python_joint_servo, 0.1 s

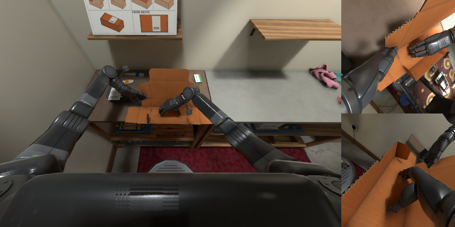R joints 37 14 -46 76 65 -70 -58, 442 4 774, 2 3 -100, -3 100 3, 96, tips 16 -13 122, 21 105 125, 4 107 125, -12 107 121, -28 104 102. L joints 48 29 -38 58 82 -99 19, 451 191 862, -78 -43 -44, -60 35 72, 30, tips 55 -104 75, 27 -144 96, 5 -153 102, -17 -142 101, -40 -123 85. Torso joints 334. Base. Head 0 58. Camera 65 1 1411, 52 0 -86, 0 -100 0
right.servo_j([0.643, 0.238, -0.808, 1.321, 1.142, -1.230, -1.012])
right.gripper.move(0.096)
right.move_thumb(0.016, -0.013, 0.122)
right.move_index(0.021, 0.105, 0.125)
right.move_middle(0.004, 0.107, 0.125)
right.move_ring(-0.012, 0.107, 0.121)
right.move_little(-0.028, 0.104, 0.102)
left.servo_j([0.840, 0.501, -0.655, 1.010, 1.431, -1.729, 0.334])
left.gripper.move(0.030)
left.move_thumb(0.055, -0.104, 0.075)
left.move_index(0.027, -0.144, 0.096)
left.move_middle(0.005, -0.153, 0.102)
left.move_ring(-0.017, -0.142, 0.101)
left.move_little(-0.040, -0.123, 0.085)
torso.move(0.334)
base.move(0.000, 0.000, 0.000)
head.move(0.000, 1.013)

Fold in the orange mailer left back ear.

right.servo_j([0.638, 0.231, -0.824, 1.281, 1.126, -1.228, -1.025])
right.gripper.move(0.089)
right.move_thumb(0.012, -0.007, 0.123)
right.move_index(0.022, 0.106, 0.124)
right.move_middle(0.005, 0.093, 0.127)
right.move_little(-0.028, 0.105, 0.102)
left.servo_j([0.766, 0.554, -0.629, 1.178, 1.457, -1.737, 0.422])
left.gripper.move(0.029)
left.move_thumb(0.056, -0.103, 0.075)
left.move_index(0.027, -0.142, 0.097)
left.move_ring(-0.017, -0.141, 0.101)
